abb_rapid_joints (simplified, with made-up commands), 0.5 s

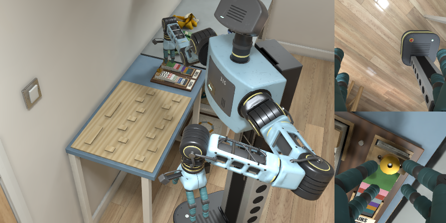R joints -11 39 92 57 9 -96 15, 27 -735 66, -1 0 -100, -26 -96 0, 30, tips 18 -23 131, 19 23 131, -19 23 131, -19 -23 131. L joints 151 79 -130 113 107 -105 122, 384 369 397, 0 0 -100, 0 -100 0, 112, tips 19 66 131, 19 -66 131, -19 -66 131, -19 66 131. Torso joints 788. Base. Camera 676 936 1288, -27 -69 -67, -94 35 2
T_ROB_R: MoveAbsJ [-10.5,38.7,91.6,57.1,9.3,-95.7,15.0], v10, fine, tool0;
T_ROB_R: g_MoveTo 29.8;
T_ROB_R: Set_thumb [18.3,-23.0,131.0];
T_ROB_R: Set_index [18.6,23.0,131.0];
T_ROB_R: Set_middle [-18.6,22.6,131.0];
T_ROB_R: Set_ring [-18.6,-22.9,131.1];
T_ROB_L: MoveAbsJ [151.4,79.1,-130.5,112.6,107.4,-104.8,121.9], v10, fine, tool0;
T_ROB_L: g_MoveTo 111.7;
T_ROB_L: Set_thumb [18.6,66.1,131.1];
T_ROB_L: Set_index [18.6,-66.1,131.0];
T_ROB_L: Set_middle [-18.6,-66.1,131.0];
T_ROB_L: Set_ring [-18.6,66.1,131.0];
Set_torso [787.8];
Set_base [0.0,0.0,0.0];

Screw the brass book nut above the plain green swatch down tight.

T_ROB_R: MoveAbsJ [-20.5,45.2,82.1,47.3,25.9,-89.8,-50.1], v80, fine, tool0;
T_ROB_R: g_MoveTo 29.6;
T_ROB_R: Set_thumb [18.3,-23.3,131.0];
T_ROB_R: Set_index [18.6,22.8,131.1];
T_ROB_R: Set_middle [-18.6,22.4,131.2];
T_ROB_R: Set_ring [-18.6,-22.4,131.2];
Set_base [-0.1,0.0,0.0];
